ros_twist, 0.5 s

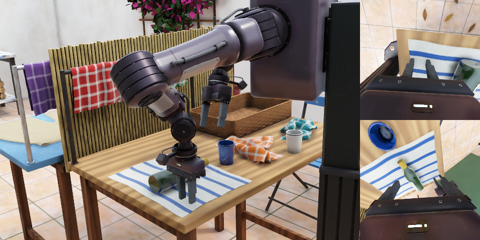R 298 -5 179, 1 42 -91, -79 56 25, 110. L 274 222 31, 0 0 -100, 95 -32 0, 30. Camera -248 1131 583, 48 -83 -29, -87 -49 -5

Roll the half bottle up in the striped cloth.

right_twist: {linear: {x: -0.034, y: -0.015, z: -0.035}, angular: {x: -0.31, y: -0.29, z: 0.49}}
right_gripper: {position: 0.110}
left_twist: {linear: {x: 0.000, y: 0.000, z: 0.000}, angular: {x: 0.00, y: 0.00, z: 0.00}}
left_gripper: {position: 0.030}
